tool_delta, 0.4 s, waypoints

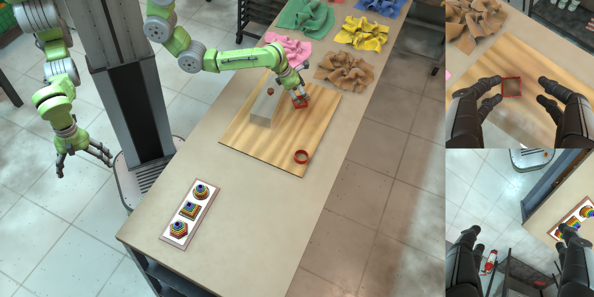R -440 963 626, 4 99 -11, 97 -1 22, 126, tips 18 -74 147, 18 74 147, -18 74 147, -18 -74 147. L 293 1133 1072, 54 84 7, 13 -1 -99, 60, tips 18 38 147, 18 -38 146, -18 -39 147, -18 39 147. Base. Camera 1237, -2 82 58, 100 2 0

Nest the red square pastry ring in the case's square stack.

Ri500500500m500500500 L501477546506501492501t500500500i500500500m500501500r500499500 B500500500
